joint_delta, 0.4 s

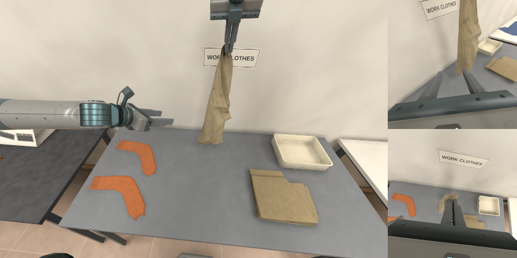R joints 133 13 -117 81 -73 73 -119, 728 -55 1483, 46 -6 -89, -1 -100 6, 3. L joints 97 63 -109 134 34 -39 63, 605 179 1246, 67 -50 -56, -60 -80 0, 64. Torso joints 930. Base. Head 6 45. Camera 138 10 1658, 70 7 -71, 10 -100 0

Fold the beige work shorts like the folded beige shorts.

R497498498471539508607502 L483484523520470452549500 B500500500
